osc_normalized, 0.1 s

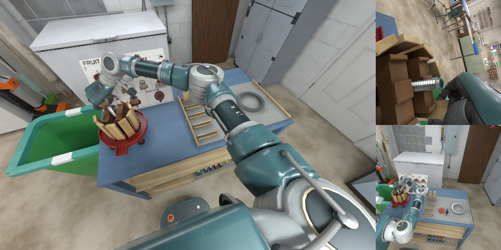R 619 207 172, 39 24 -89, -49 87 1, 16, tips 13 25 124, 15 67 125, 7 45 63, -10 43 56, -22 42 50. Base. Head -18 55. Camera 121 -24 590, 54 -18 -82, -32 -95 0

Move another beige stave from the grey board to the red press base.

[0.000, 0.000, 0.000, 0.000, 0.000, 0.000, 0.93, -0.005, -0.051, 0.006, -0.006, 0.051, 0.007, 0.000, 0.000, 0.000, 0.000, 0.000, 0.000, 0.000, 0.000, 0.000, 0.000, 0.000, 0.000, 0.000, 0.000]
